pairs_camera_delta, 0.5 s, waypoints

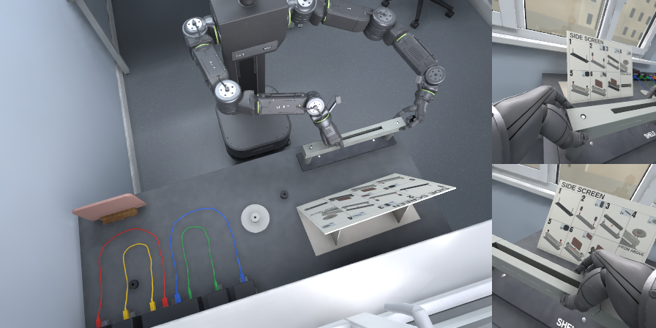R 351 -88 1109, 47 23 85, 29 87 -39, 22, tips 13 16 104, 12 63 106, 5 38 53, -8 36 47, -18 35 43. L 588 -154 1125, -71 46 53, -28 -88 39, 22, tips 12 -14 104, 12 -60 105, 5 -37 53, -8 -36 47, -18 -35 43. Base. Camera 1135, -6 -38 -92

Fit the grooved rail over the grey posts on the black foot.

R: position x=+1 y=+5 z=+14 rotation rx=+0.0 ry=+0.0 rz=-0.1 grip=-15 thumb thumb_x=+2 thumb_y=+22 thumb_z=-6 index index_x=+3 index_y=-22 index_z=-6 middle middle_x=+0 middle_y=+0 middle_z=+0 ring ring_x=+0 ring_y=+0 ring_z=+0 little little_x=+0 little_y=+0 little_z=+0 | L: position x=+0 y=+7 z=+15 rotation rx=+0.0 ry=-0.1 rz=-0.1 grip=-15 thumb thumb_x=+4 thumb_y=-23 thumb_z=-5 index index_x=+3 index_y=+20 index_z=-6 middle middle_x=+0 middle_y=+0 middle_z=+1 ring ring_x=+0 ring_y=+0 ring_z=+0 little little_x=+0 little_y=+0 little_z=+0 | base forward=+0 left=+0 turn_left=+0.0
